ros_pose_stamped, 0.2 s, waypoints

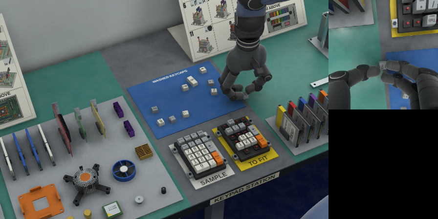R 776 -84 871, 0 0 -100, 4 100 0, 5, tips 0 -17 159, 15 14 161, -15 5 159. Camera -237 438 1964, 67 -19 -72, -31 -95 -3
pose: {position: {x: 0.7756, y: -0.0844, z: 0.8710}, orientation: {x: -0.019, y: -1.000, z: 0.001, w: 0.000}}
gripper: {position: 0.0048}
thumb: {thumb_x: 0.0000, thumb_y: -0.0175, thumb_z: 0.1589}
index: {index_x: 0.0152, index_y: 0.0143, index_z: 0.1613}
middle: {middle_x: -0.0152, middle_y: 0.0054, middle_z: 0.1587}

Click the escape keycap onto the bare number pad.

pose: {position: {x: 0.7593, y: -0.0680, z: 0.8985}, orientation: {x: 0.105, y: -0.995, z: 0.000, w: 0.000}}
gripper: {position: 0.0000}
thumb: {thumb_x: 0.0000, thumb_y: -0.0130, thumb_z: 0.1570}
index: {index_x: 0.0152, index_y: 0.0087, index_z: 0.1584}
middle: {middle_x: -0.0152, middle_y: 0.0044, middle_z: 0.1584}
